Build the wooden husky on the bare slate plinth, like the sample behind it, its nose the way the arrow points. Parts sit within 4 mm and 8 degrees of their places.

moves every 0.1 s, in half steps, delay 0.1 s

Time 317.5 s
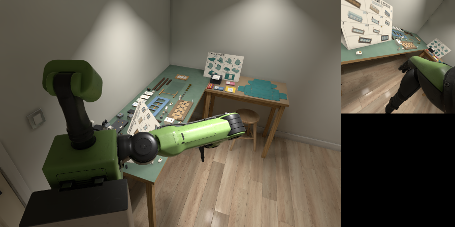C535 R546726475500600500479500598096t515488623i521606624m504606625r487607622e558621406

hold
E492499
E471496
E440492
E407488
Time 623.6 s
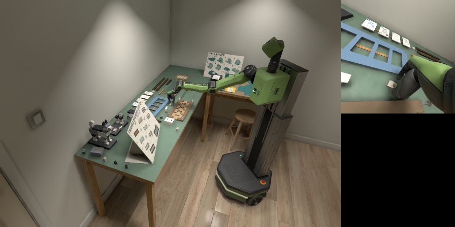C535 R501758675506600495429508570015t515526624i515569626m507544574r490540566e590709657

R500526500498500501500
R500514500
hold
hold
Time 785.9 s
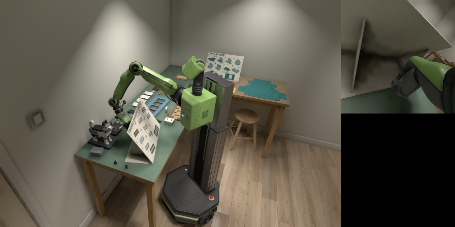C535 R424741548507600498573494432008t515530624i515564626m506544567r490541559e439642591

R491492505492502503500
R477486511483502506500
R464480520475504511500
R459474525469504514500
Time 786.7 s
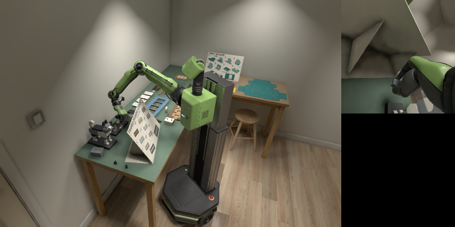C535 R410732555491593464572481433008t515530624i515564626m506544567r490541559e445650614

R469480532470506518500
R471484531470506518500
R474486533470506518500t501505499r500500501
R476490533470504518500
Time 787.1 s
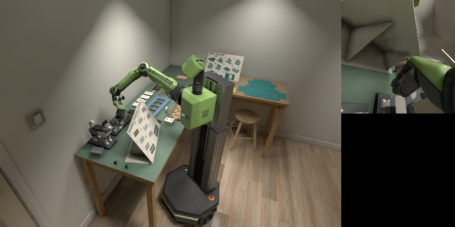C535 R404728561478580445572475435008t515530624i515564626m506544567r490541560e451659625

R477492531470504518500
R479494531470506518500
R481496530470508518500t501506499
R487498528472508519500
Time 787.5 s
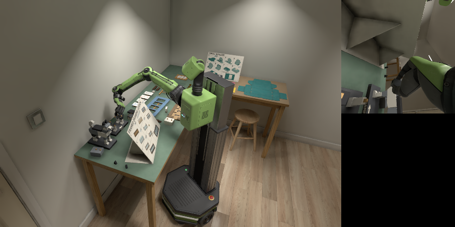C535 R399726566468565431573470438008t515530624i515564626m506544567r490541560e455669632

R492502519478506515500
R495502513485504510500
hold
hold
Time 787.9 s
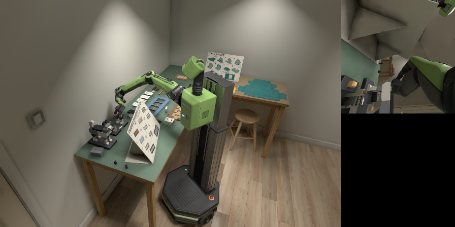C535 R397726570460551424573468440008t516531625i515564626m506544567r490541560e460679636

hold
R502500500500500500500
R500500500
R500498500
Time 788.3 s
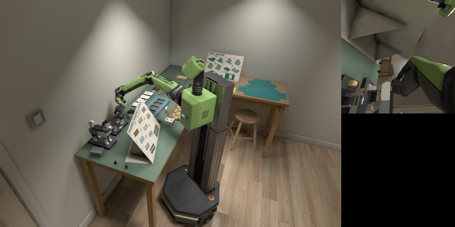C535 R397726570460551424574468440008t516531625i515564626m506544567r490541560e460679636

R500490500e500490500
R500478500e500478500
R502468498e500468500
R502460498e500460500
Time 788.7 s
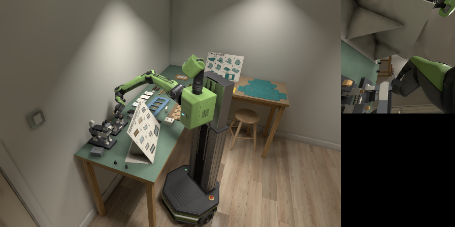C535 R397723570460551424573468440008t516531625i515564626m506544567r490541560e460677636

R500450500e500454500
R500444500e500452500
R502446500e500452500
R502450500e500454500
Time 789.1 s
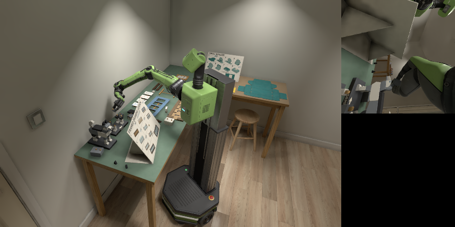C535 R397712570460551423574468440008t516531625i515564626m506544567r490541560e459668636

R502454500e500456500
R502452500e500454500
R502454500e500454500
R502454500e500454500
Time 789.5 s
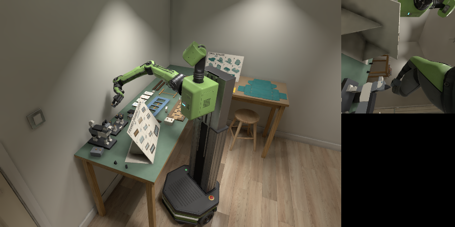C535 R397702570460551423574468441008t516531625i515564626m506544567r490541560e459658636

R502456500e500456500
R502452500t499505499e500454500
R502452500e500454500
R502452500e500454500
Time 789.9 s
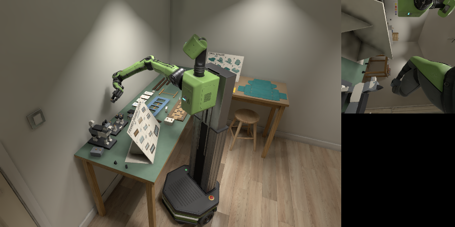C535 R397692570460551423574468441008t515531625i515564626m506544567r490541560e459648636

R502454500e500454500
R502452500e500454500
R502452500e500454500
R502452500e500454500
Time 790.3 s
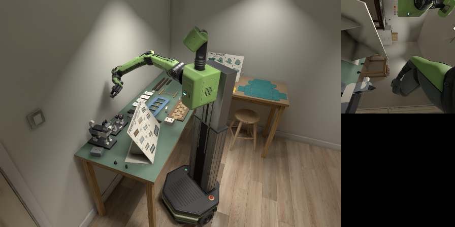C535 R397682570460551423574468441008t515530625i515564626m506544567r490541560e459638636

R502458500e500456500
R502466500e502460502
R502478500e502474500
hold
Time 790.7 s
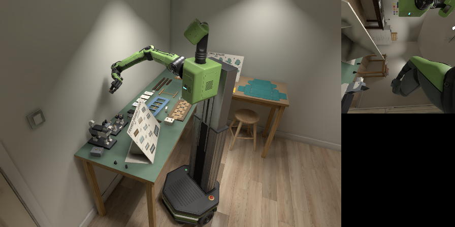C535 R397674570460551424574468440008t515530625i515564626m506544567r490541560e460628636

hold
hold
Rt501506498
hold
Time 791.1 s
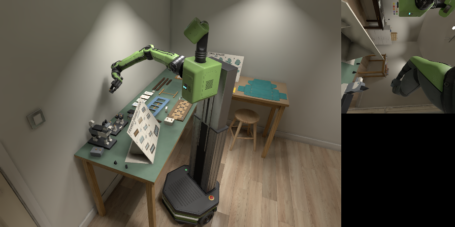C535 R397674570460551424573468440008t515530625i515564626m506544567r490541560e460627636

B500500500
R500498498 B495500499
B485500495
B472500488
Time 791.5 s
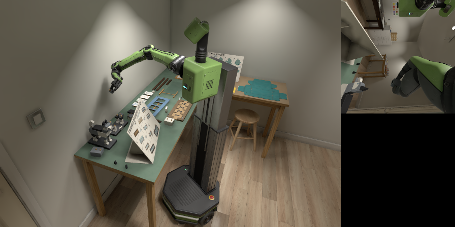C535 R397674569461551423574468441008t515531624i515564626m506544567r490541560e460627636

B460501478
R509494509 B449502471
B441503469
B437504470
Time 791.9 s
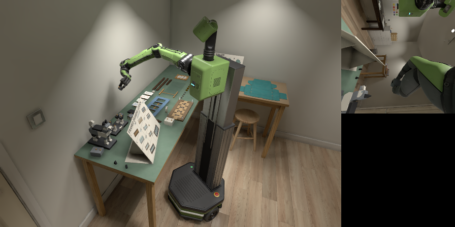C535 R413674585458551425572468438008t515531624i515564626m506544567r490541560e475627647

B435504472
B435504475
B438504478
B445504481
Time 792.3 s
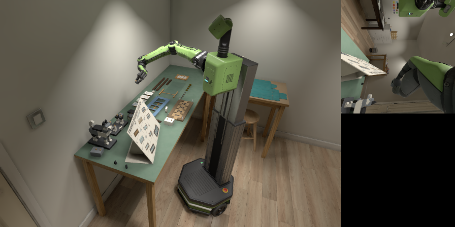C535 R440674610452551428567468433008t515531624i515564626m506544567r490541560e505627667

R499500496 B454503486
B464503491
B476503496
B489502501
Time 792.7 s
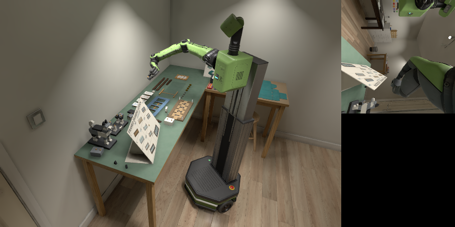C535 R459673626449550430564468430008t515531624i515564626m506544567r490541560e529627681

B491502512
B482502524
B466501541
R513494503 B453500560
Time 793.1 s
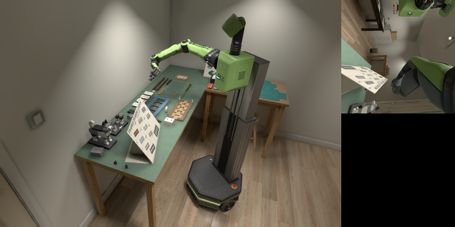C535 R462675621453551428567468433008t515531624i515564626m506544567r490541560e533627682

R515492501 B444498572
B441497578
B442497577
B447497569
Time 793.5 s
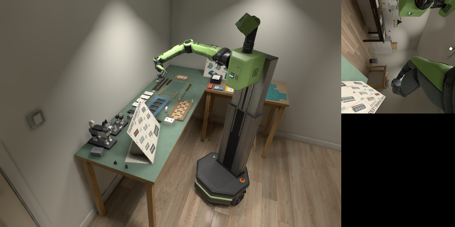C535 R478673607465551421578468446008t515531624i515564626m506544567r490541560e534627678

B457498558
B469498544
B484499526
R494504497
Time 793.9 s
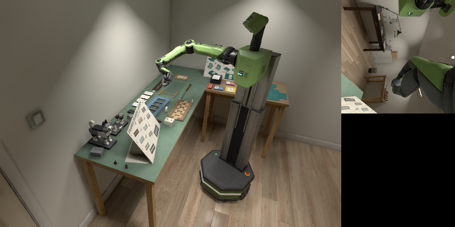C535 R490673597477550417585468457008t515531624i515564626m506544567r490541560e536627675

hold
hold
R502498502
hold
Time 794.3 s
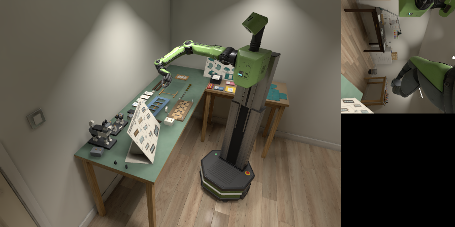C535 R489674595478551417585468458008t515531624i515564626m506544567r490541560e535627673

R502498500
hold
hold
hold
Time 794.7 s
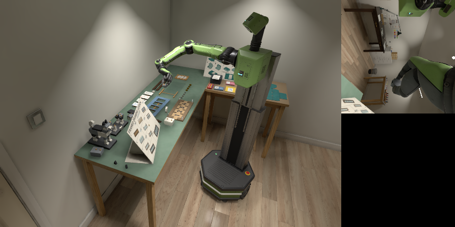C535 R489674595477551417585468458008t515531624i515564626m506544567r490541560e536627674

hold
R500520496496506504500
R499544490489514509500
R498566486485522512500
